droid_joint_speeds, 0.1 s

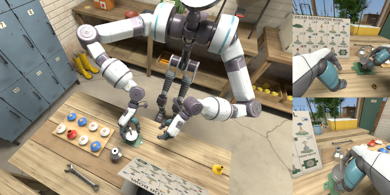R joints -65 134 62 120 27 -67 146, 719 -120 67, 30 41 -86, 79 -62 -2, 46, tips 22 13 153, 22 103 155, 9 56 79. L joints 52 42 -44 127 26 -69 83, 640 40 81, 11 -56 -82, -98 -19 0, 23, tips 21 -28 153, 22 -88 155, 9 -55 93. Torso joints 473. Base. Camera 1013 90 899, -56 -23 -79, -40 92 2

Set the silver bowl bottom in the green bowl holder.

[0.15, 0.11, -0.30, -0.03, -0.16, 0.06, 0.28, 0.74, 0.000, 0.000, 0.000, 0.000, 0.000, 0.000, 0.000, 0.000, 0.000, 0.03, 0.00, 0.01, 0.02, 0.01, -0.03, 0.00, 0.81, 0.000, 0.000, 0.000, 0.000, 0.000, 0.000, 0.000, 0.000, 0.000, -0.010, 0.000, 0.000, 0.00]
